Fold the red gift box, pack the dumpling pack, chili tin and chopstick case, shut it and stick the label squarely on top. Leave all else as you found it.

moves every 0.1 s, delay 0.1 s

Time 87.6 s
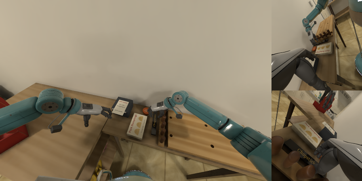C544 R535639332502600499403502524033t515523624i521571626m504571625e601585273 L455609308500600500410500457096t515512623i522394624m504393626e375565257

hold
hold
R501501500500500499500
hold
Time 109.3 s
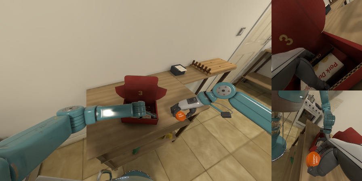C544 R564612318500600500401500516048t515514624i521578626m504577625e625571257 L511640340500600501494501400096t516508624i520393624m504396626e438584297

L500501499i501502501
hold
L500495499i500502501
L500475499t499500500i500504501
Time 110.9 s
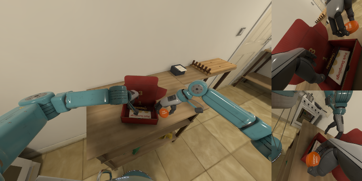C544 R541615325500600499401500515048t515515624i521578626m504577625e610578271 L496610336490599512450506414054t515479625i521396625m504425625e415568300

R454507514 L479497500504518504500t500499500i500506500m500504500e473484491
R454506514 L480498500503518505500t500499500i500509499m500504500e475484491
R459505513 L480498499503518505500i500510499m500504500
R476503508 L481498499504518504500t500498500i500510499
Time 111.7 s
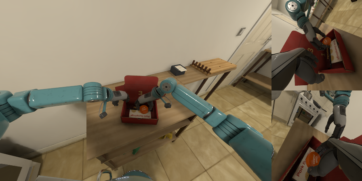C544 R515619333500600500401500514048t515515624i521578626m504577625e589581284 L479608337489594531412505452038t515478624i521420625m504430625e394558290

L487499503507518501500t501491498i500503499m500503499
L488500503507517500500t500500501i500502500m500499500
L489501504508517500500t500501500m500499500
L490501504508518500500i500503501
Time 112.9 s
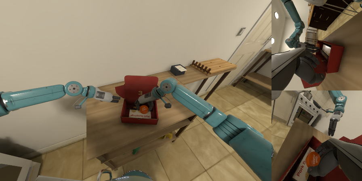C544 R515619333500600500401500514048t515515624i521578626m504577625e590581283 L467608344526578557405509531032t515477624i521429625m504430625e383553279

L494501507509517498500
L495502507509517498500
L495502507509517497500
L494502507508517497500
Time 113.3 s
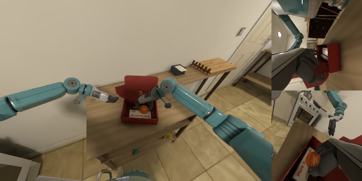C544 R515619333500600500401500514048t515515624i521578626m504577625e590581284 L465608347544569557417507555032t515477624i521429625m504429625e384559279

L494502508508517498500e512506512
L495502508509517498500e514506514
L496501508508515498500e514510511
L497501504505509498500e509508506
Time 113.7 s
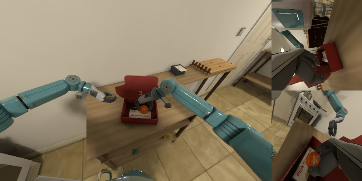C544 R515619333500600500401500514048t515515624i521578626m504577625e590581283 L463608350561560552434502575032t515477624i521429625m504429625e389563283

Le503504502
hold
hold
hold
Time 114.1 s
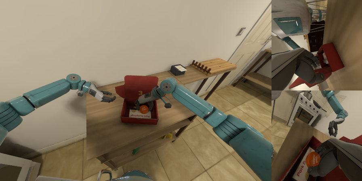C544 R515619333500600500401500514048t515515624i521578626m504577625e590581284 L463608350566557549440500580032t515477624i521429625m504429625e392565285

hold
R501500500 L500500501
hold
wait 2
R499518501
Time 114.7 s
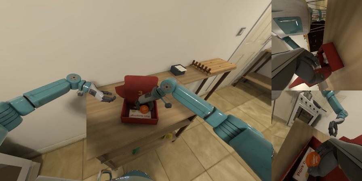C544 R515619333500600500401500514048t515515624i521578626m504577625e590581283 L463608351566557549440500580032t515477624i521429625m504429625e392565285

R499534501500501500500
R499532500 L500501500
R499521500
R500515500
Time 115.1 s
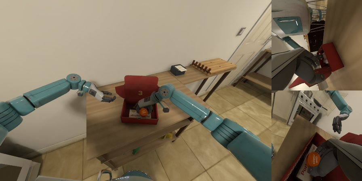C544 R515629333500600500401500515048t515515624i521578626m504577625e588585281 L463608351566557549440500580032t515477624i521429625m504429625e392565285

R500513500t502516498i500490499m500495499
R500508499t501505500i500496500m500498500
Rt500499500i500501500m500501500
Ri500501500
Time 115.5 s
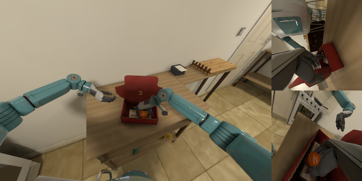C544 R515634333500600500401500515049t515514625i521579626m503578625e587587280 L463608351566557550440500580032t515477624i521429625m504429625e392565285

Rt500499500i500502500m500502500
Rt500498500i500502500m500503500
Rt500495500i500506500m500506500
Rt500494500i500506500m500507500
Rt500496500
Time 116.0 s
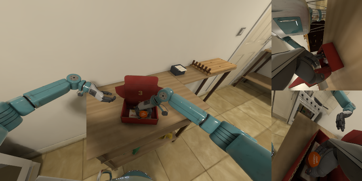C544 R515634333500600500401500515058t515510625i521584626m503583626e587587280 L463608351566557550440500580032t515477624i521429625m504429625e392565285

Ri500501500m501502500
R500496501t500503500i500499500m501496500
R500478501t500509500i500493500m501490500
R501458500t500511500i500490500m500488500
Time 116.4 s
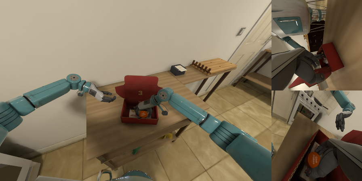C544 R515633333500600500401500515062t515508625i521586626m504584626e587587280 L463608351566557549440500580032t515477624i521429625m504429625e392565285

R505451501503497501500t500511500i500490500m500488500
R510455502506494502500t500510500i500490500m500494500e515481506
R515469502509491503500t500503500m500496500
R519483503512489504500t500503500
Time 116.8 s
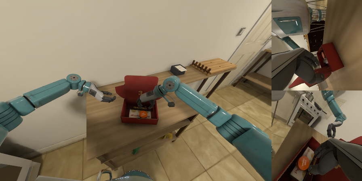C544 R518613334498600507400497509037t515521625i521573626m504572626e592580283 L463609351566557550440500580032t515477624i521429625m504429625e392565285

R521493504513488504500t500502499i500496499m500498499
R521496504513488504500t501508499i500494499m500497499
R521498504513488504500t500501500i500500499m499500500
R521500504513488504500i500502500m500501500
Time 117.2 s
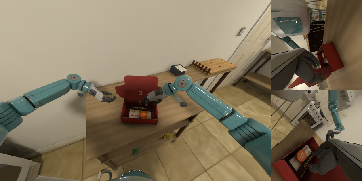C544 R526610337489596525401491490028t515525624i521567625m504569625e600579279 L463609351566557549440500580032t515477624i521429625m504429625e392565285

R521500504513487504500
R521500505513487504500
R521500505513488505500
R521501504513488505500
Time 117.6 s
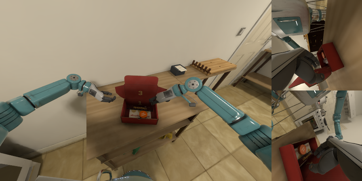C544 R535609339476589540405488470032t515523625i521570625m504571625e606580273 L463609351566557549440500580032t515477624i521429625m504429625e392565285

R521500504513488504500
R521500505513488504500
R521501505513488504500
R522501505514488504500
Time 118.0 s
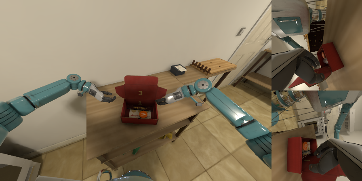C544 R543609341462578550413489451032t515523625i521570625m504571625e610581269 L463609351566557550440500580032t515477624i521429625m504429625e392565285

R522501505514487504500
R521501505513487504500
R520500506513488504500
R519500506512489503500
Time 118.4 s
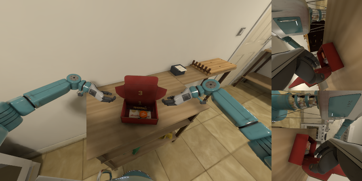C544 R552609344447564556425495434032t515523625i521570625m504571625e610582267 L463609351566557550440500580032t515477624i521429625m504429625e392565285

R512500504508493502500
hold
hold
R500500499
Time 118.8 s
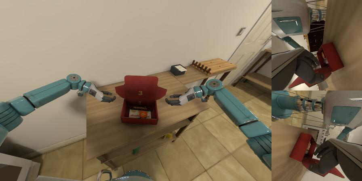C544 R556608345441557557431500428032t515523625i521570625m504571625e610582268 L463609351566557550440500580032t515477624i521429625m504429625e392565285

R500501503 L501500504
R498502519 L505501520500501501500
R493503534 L510503534
R485504529 L518505527500501500500
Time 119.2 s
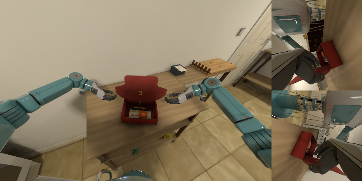C544 R555609351441557557430500428032t515523625i521570625m504571625e607581272 L464609357566557549440500580032t515477624i521429625m504429625e395566288

R479504512 L523504510
R486502501 L515501500
R495500499 L505500499
R499500500500500500500 L501501500
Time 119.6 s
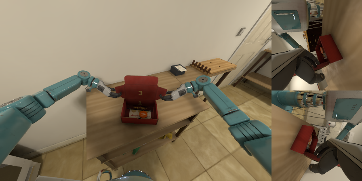C544 R549610356441557557431500428032t515523625i521570625m504571625e600580279 L471610361566557549441500581032t515477624i521429625m504429625e404567294

Rt500504500i500498500m500498500 Lt500498500i500502500m500503500
R500500500t500506500i500496500m500496500 Lt500496500i500504500m500505500
Ri500496500m500496500 Li500504500
Rt500505500i500496500m500496500 Lt500496500i500504500m500505500
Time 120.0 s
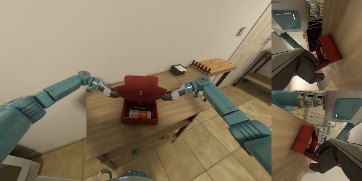C544 R549610356441557557431500428024t515528625i521567625m504567625e600580279 L471610361566557549441500581026t515474624i521432625m504433625e404568294

Rt500505500i500496500m500496500 Lt500497500i500504500m500505500
Ri500496500m500496500 Lt500497500i500504500m500502500
Rt500505500i500496500m500496500 Lt500497500i500505500m500499500
Rt500505500i500496500m500496500 Lt500496500i500505500
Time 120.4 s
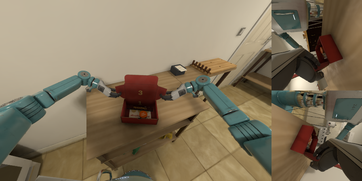C544 R549610356441557557431500428016t515532625i521563625m504563625e600580279 L471610361566557549441500581020t515471624i521436625m504436626e404568294

Rt500503500i500496500m500501500 Li500505500
Rt500500499i500495500 Lt500496500i500505500
Ri500495500 Lt500496500i500505500
Ri500495500 Li500505500
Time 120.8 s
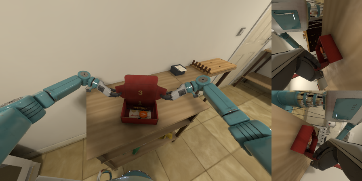C544 R549610356441557557431500428012t515534624i521558625m504564625e600580279 L471610361566557549441500581014t515467624i521442625m504434626e404568294

Rt500499500i500495500 Lt500496500i500505500
Ri500495500 Lt500500499i500501500m500501500
Rt500503500i500498499m500499500 Lt501491497i499506497m500504499
Rt501513496i499493496m500496498 Lt502482493i499511494m500507497
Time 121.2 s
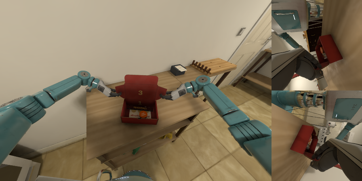C544 R549610356441557557431500428011t515533624i521554626m504564625e600580279 L471610361566557549441500581011t515466624i521445626m504435625e404568294

Rt502518494i499491495m500495498 Lt502477491i499515493m500508497
Rt502515494
Rt502512496i499489496m500495499 Lt502482493i499515494
Ri499488495
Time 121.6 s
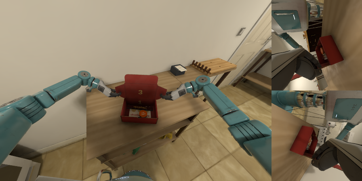C544 R549610356441557557431500428003t515539622i521553625m504561624e600580279 L471610361566557548441500581002t515460623i521447625m504438624e404568294

Rt501512496 Lt502482493i498516493m500506498e503509497
Rt502514495i499487495m500495498 Lt502481492e506516496
Rt502515495 Le506517495
Rm500495498 Le506515496
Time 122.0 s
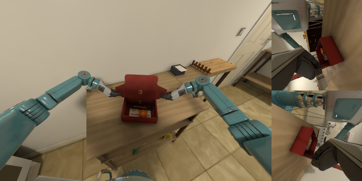C544 R549610356441557557431500428003t515538623i521552625m504560624e600580279 L471611361566557548441500581002t515460623i520447625m504440624e406571293

Rt502516494i499487494m500495498 Le507514496
Rt502517493i499485493m500494498 L500499500500499500500e508515495
R498501492500506500500t502518493e514506485 L502500492500493500500e493517484
R494501482500514500500t503518493 L504501482500486500500e475518470
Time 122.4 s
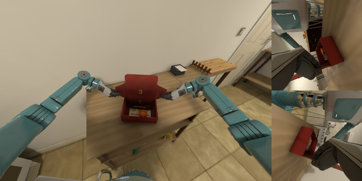C544 R549610355441557557430500428002t515539623i522551625m504559624e600580279 L471610361566557549440500580001t515460623i520447625m504440624e409577291

R490501478501518500500t503520492m500494498 L507500477501483500500
R488501481502518501500t503521491i496487494 L509500479502482499500
R486501485503517502500t503522491i496487494 L512501483502482498500
R485502487503517502500 L514501485502482497500t503480492i500516493
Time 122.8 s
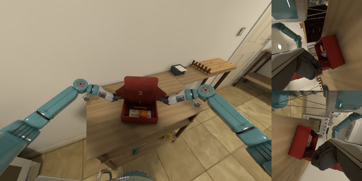C544 R546611348458556571414501449000t515539623i522550624m504556623e610586265 L473611353551556565422499562000t515460623i520448625m504443623e399583279

R483502488503518501500i498485493m500498499 L516502486503483498500
R481503489503518501500 L517503487503483498500
R480504491504517502500 L518504488504483498500
R479506491506516502500i499482492m501500500 L520505487506484497500t503483493i503518492m500502500
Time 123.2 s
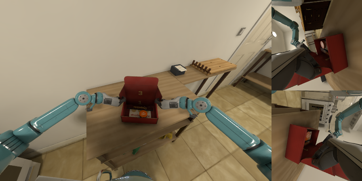C544 R540611344477552582404501473000t515540623i520552625m504554623e613589255 L479612348533552579408499539000t515459623i516447625m504444623e393586270

R482512489510514502500 L517511486510486496500
R488518486513511502500t503519492m500499499 L510518484513489496500
R495526485516506501500 L502527484515494496500t500484493m500501499
R501531486517503501500t502516494i498484493 L497533486515498497500
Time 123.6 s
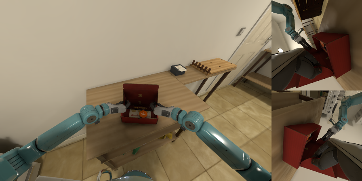C544 R534616339492537592400499491000t515540623i522552626m504554622e607599244 L484616343520537591402501521000t517458623i521446626m504445623e398596259

R503525491512501500500t501507498i499493498m500500501 L496529491511499499500
R502513496t500499500i500501500m501501501 L497520495505500500500
R500504498t500499500m501501501
Rt500498500i500502500m500502500 L499508499
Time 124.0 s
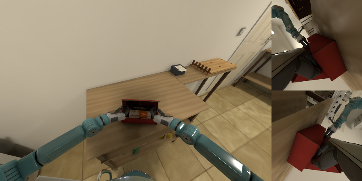C544 R535623336493524597400500493001t515538623i521553626m505555623e607601236 L482623340520522595402501520000t515458622i521447626m504445622e398599251

R500500499t500499500i500503500m500503500
R500500498t500497500i500505500m500505500
R500498485502500500500t500494500i500509499m500506501
R500495469505501501500t500494500
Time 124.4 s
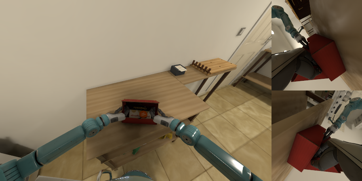C544 R535623334493524597400500493007t515535624i521557626m505559623e607601235 L482624340520522595402501521000t515459622i521447626m504445622e398599251

R505490462505503502500t500497501i500505500m499502502
R512486465503505502500t500498500i500503500m499502501
R524482481497508503500t500493500i500507500m500508501
R535479499491511504500t500488500i500512500m500513500
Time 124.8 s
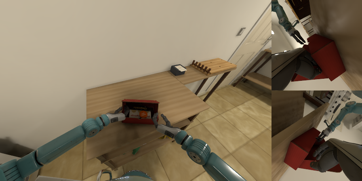C544 R539618320497519598400497498017t515531624i521564625m504563625e606602218 L482624340520522595402501521000t515459622i522447626m504445622e398599251

R536476510487512504500t500483500i500516500m500517500
R531474513486512504500t500483500i500517500m500517500e487509502
R520472516487512504500e478516516
R509470518487511505500t500493500e472520532
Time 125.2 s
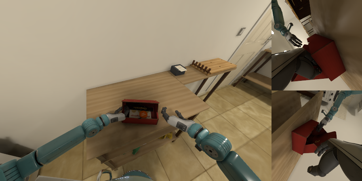C544 R553608323512537592402493516054t515513624i521582625m504582625e604603214 L482624340520522595402501521000t515459622i522447626m504445622e397599251

R499469521486511505500e470519548 Lt502484494i498519491
R493468522486512505500e469513561
R488468521486512506500e469505567
R485470519486511506500e469497567
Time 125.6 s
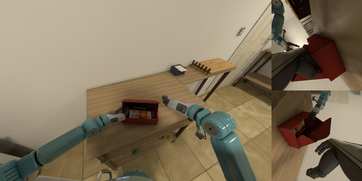C544 R553595332523556580407490534062t515508624i521585625m504585625e592610233 L482624339520522595402501521000t515459623i520447625m504445622e398599251

R478476516486511506500e468490562
R470482511486511507500e474485554
R460490505487510507500e481482545
R452497500488510507500e484481538
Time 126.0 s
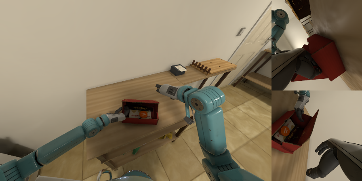C544 R542586337528573562414490551062t515508624i521585625m504585625e579606259 L482624339520522595402501520000t514459623i520447625m504445622e398599251

R448501497489510508500e482481533
R448502496489510508500e480480531
R448503496489510508500e477478529
R449503496489510508500e476477526
